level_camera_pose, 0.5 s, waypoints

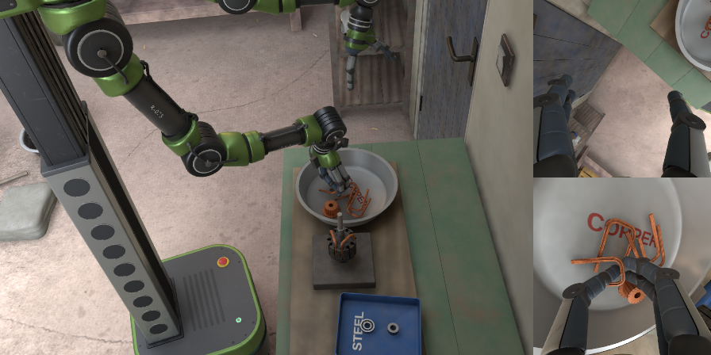R 41 1187 1050, 26 93 -28, 62 -38 -69, 2, tips 0 -10 144, 12 9 146, -12 9 147. L 166 978 1306, 27 96 1, -84 24 -49, 126, tips 0 75 145, 12 -74 147, -12 -74 147. Base. Camera 1232, -10 72 68, 99 14 0
R510797513526593472562462431002t500500500i500500500m500500500 L542744576527596501416524451126t500500500i500500500m500500500 B500500500

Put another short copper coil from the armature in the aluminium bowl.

R511797513526593472562462431023t500490500i500511500m500510500 L542744577
